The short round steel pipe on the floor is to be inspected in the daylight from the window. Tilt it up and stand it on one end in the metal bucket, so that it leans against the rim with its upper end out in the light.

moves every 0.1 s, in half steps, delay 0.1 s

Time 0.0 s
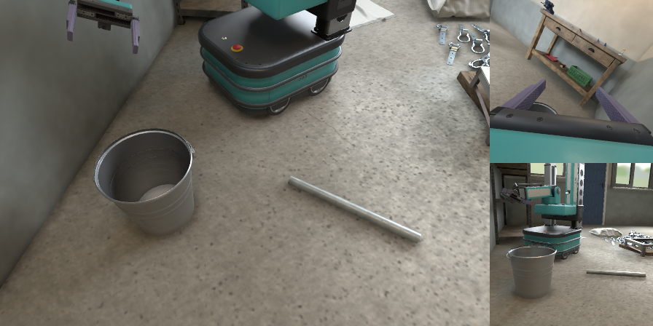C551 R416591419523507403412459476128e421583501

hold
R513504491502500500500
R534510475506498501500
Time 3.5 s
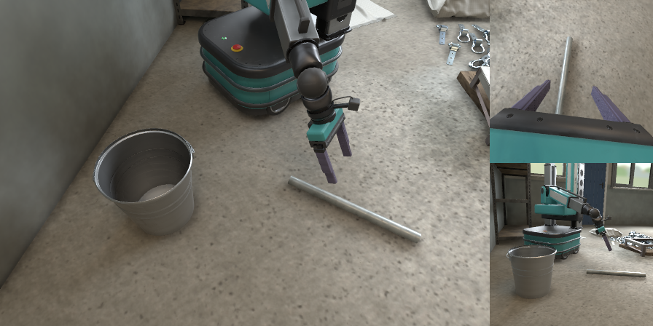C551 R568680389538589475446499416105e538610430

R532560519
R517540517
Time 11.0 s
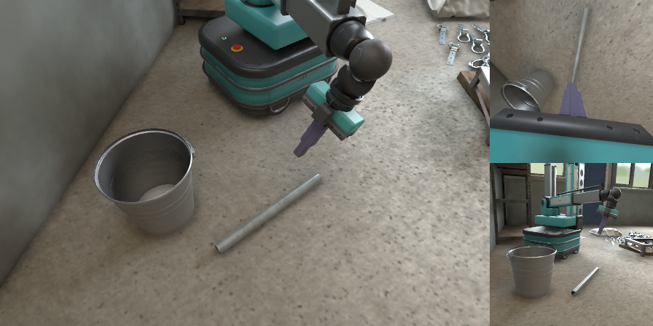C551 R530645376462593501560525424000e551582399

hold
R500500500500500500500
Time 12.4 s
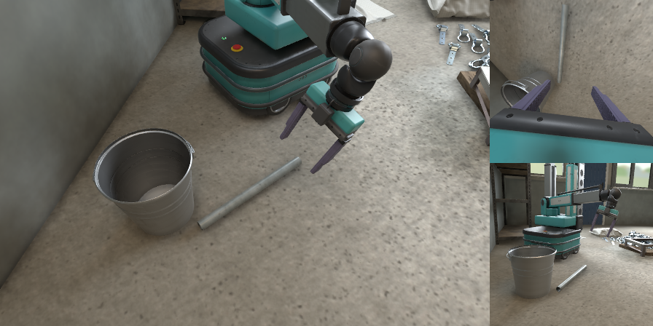C551 R530645376462593501559525424104e551582399

hold
hold
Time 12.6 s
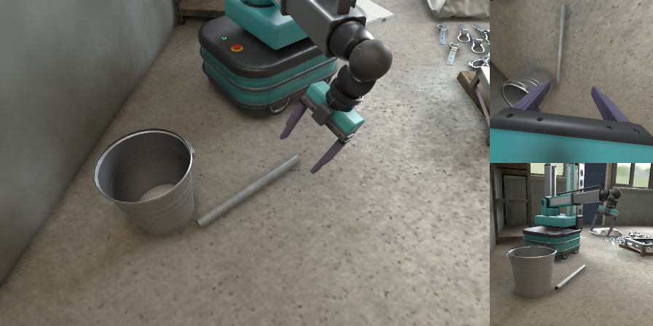C551 R530645376462593501559525424104e551582399

hold
hold
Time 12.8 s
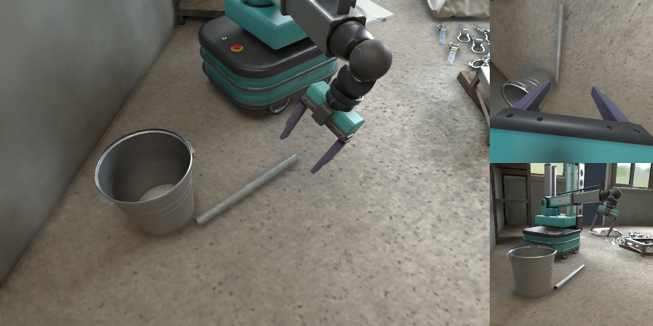C551 R530645376462593501559525424104e551582399

hold
hold
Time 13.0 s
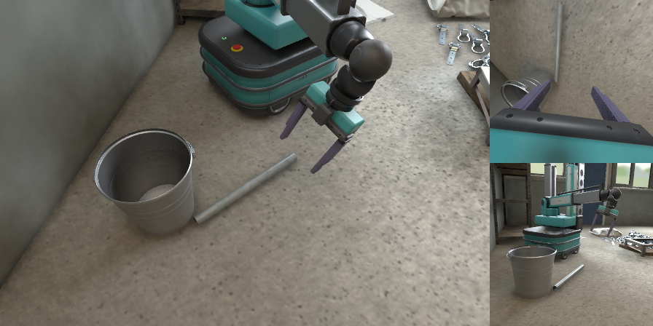C551 R530645376462593501559525424104e551582399

hold
hold
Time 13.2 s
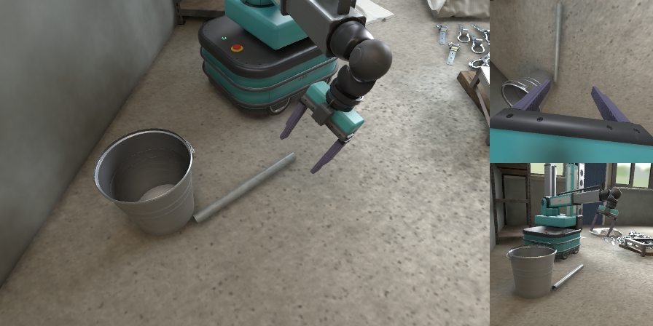C551 R530645376462593501559525424104e551582399

hold
hold
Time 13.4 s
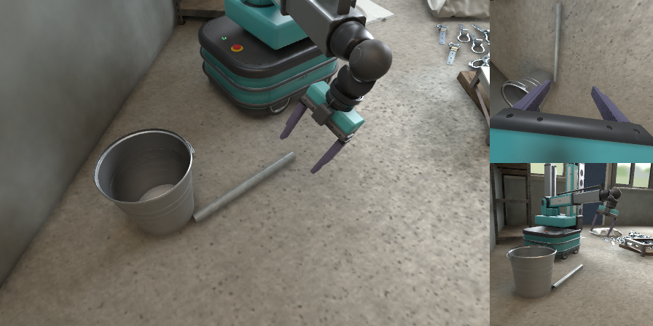C551 R530645376462593501559525424104e551582399

hold
hold
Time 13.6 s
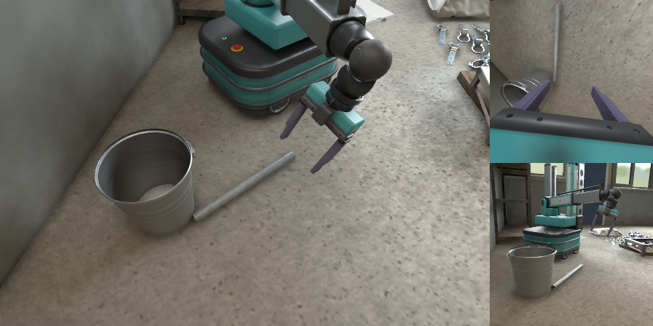C551 R530645376462593501559525424104e551582399

hold
hold
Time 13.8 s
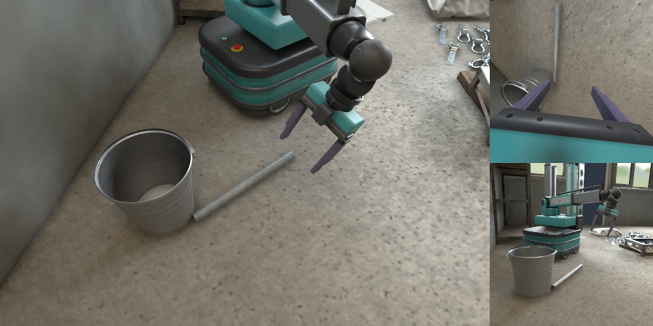C551 R530645376462593501559525424104e551582399

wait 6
R486522505500500498500
R471548513497500494500
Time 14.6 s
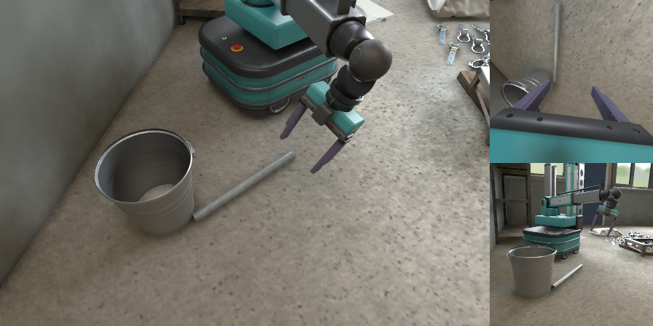C551 R530645376463593501559525424104e550583400

R460570527495500492500
R455580542493502491500
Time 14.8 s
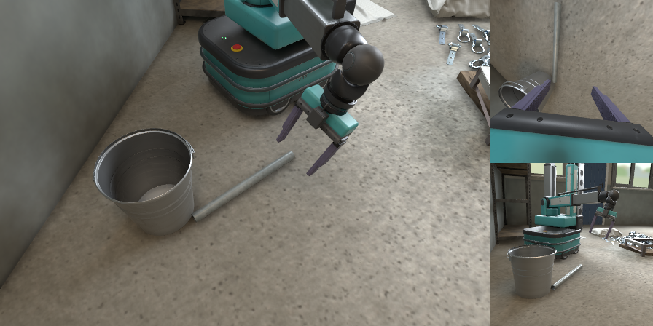C551 R526651378465594500560523423104e545589403

R454586552491502489500
R457584556491502489500
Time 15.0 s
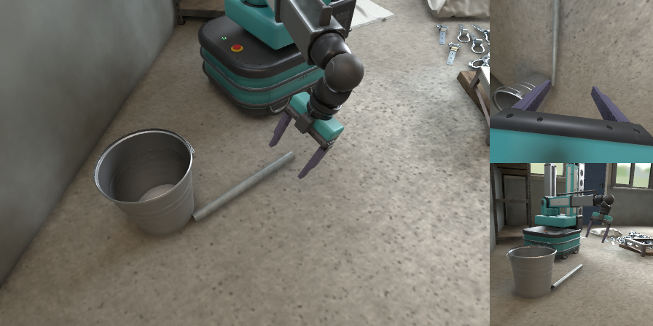C551 R522660382468595498560519422104e538596411

R461582560493500489500
R463584561493500489500
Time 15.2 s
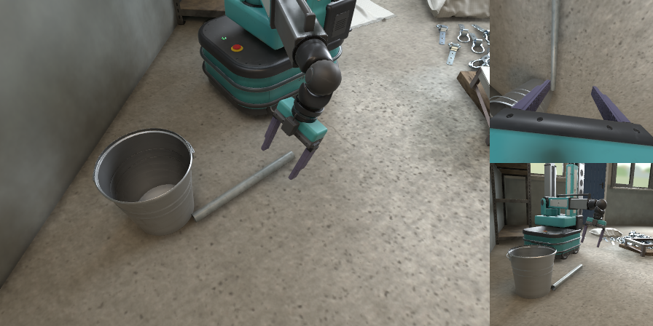C551 R517669389472596495560514422104e532603419

R463584563493500489500
R463586561495502490500
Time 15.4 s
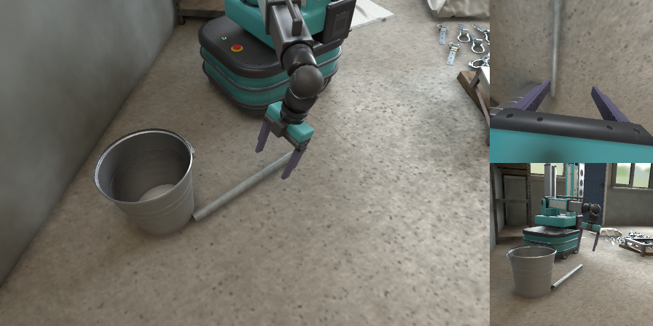C551 R513678395476597492561509421104e526610427

R467586559495502492500
R469588559495500492500
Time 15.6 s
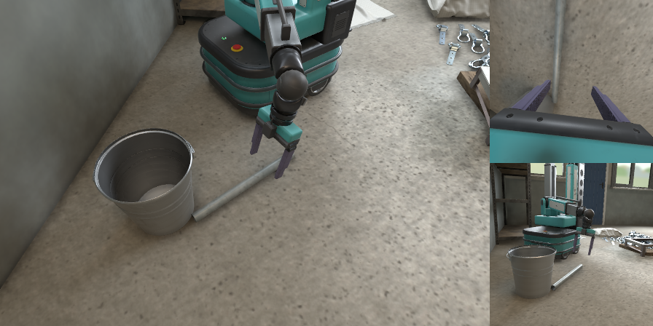C551 R510687401479597491561505421104e522617434

R471590557495500492500
R472592551
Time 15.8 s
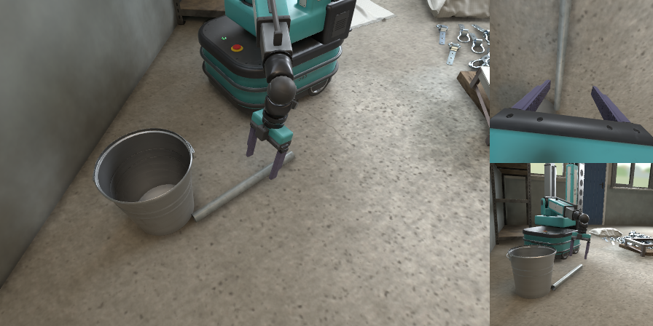C551 R506696408482598489561502421104e517625441

R477590542498500498500
R481582534500500498500
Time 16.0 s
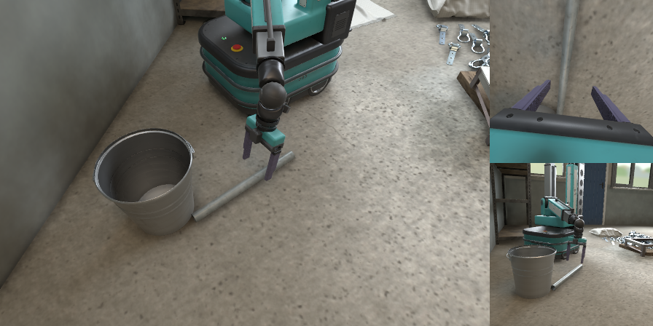C551 R504706413483598488561501421104e515633446

R488560521
R493538511
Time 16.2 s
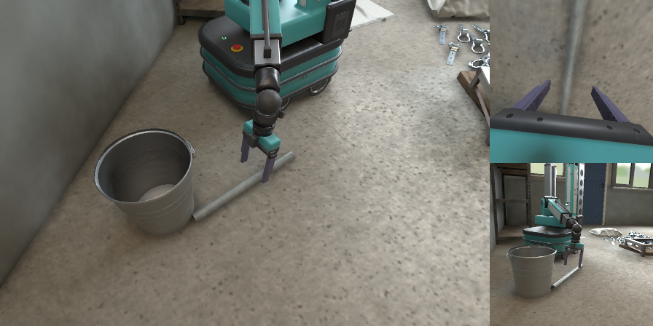C551 R502714416484598488561500421104e513638448

R498516504
hold
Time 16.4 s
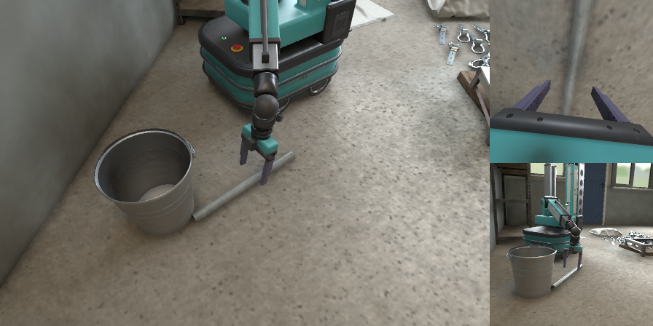C551 R501718417484598488561500421104e513640449

hold
hold
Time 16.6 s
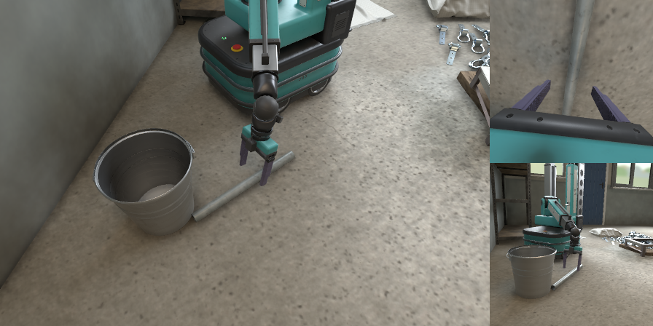C551 R501718417484598488561500421104e513640449

R498516498
R496534496
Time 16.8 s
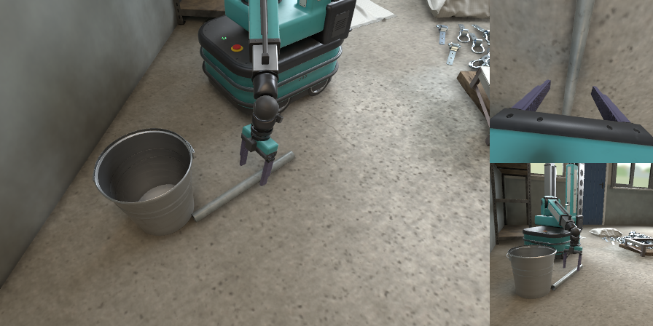C551 R501719417484598488561500421104e513641448

R496546496
R496546496498502502460
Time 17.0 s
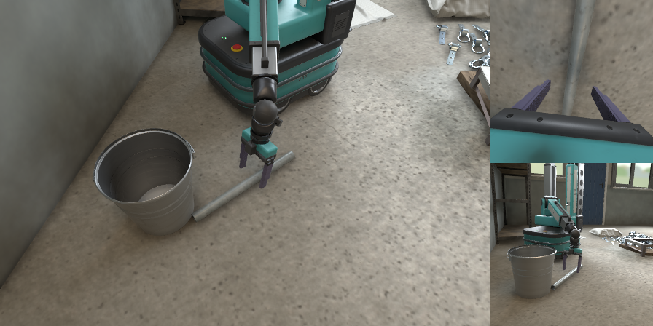C551 R501723416484598488561500421104e512645448

R496536496498502502460
R498524498500500500460
